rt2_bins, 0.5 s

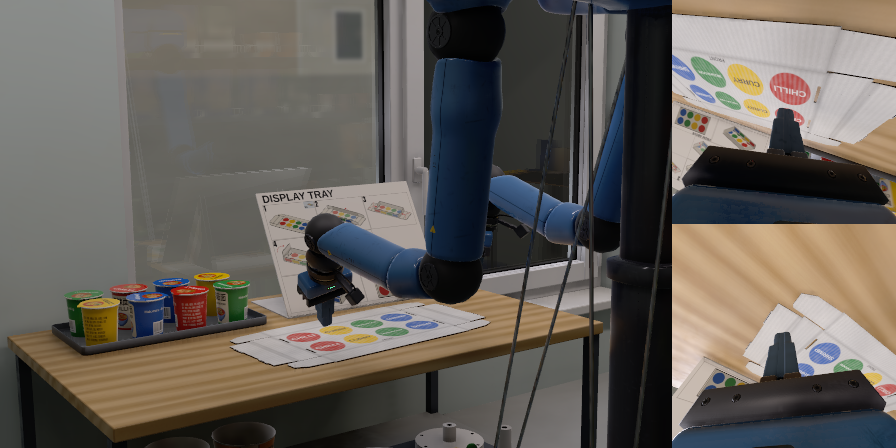R 544 -205 904, 15 5 -99, -75 66 -8, 0. L 535 183 886, 48 -28 -83, 14 96 -24, 0. Base. Camera -1017 1155 1357, 83 -54 -16, -54 -84 -2

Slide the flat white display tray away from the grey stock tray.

0 132 170 120 125 116 195 254 128 128 128 128 128 128 255 128 128 128
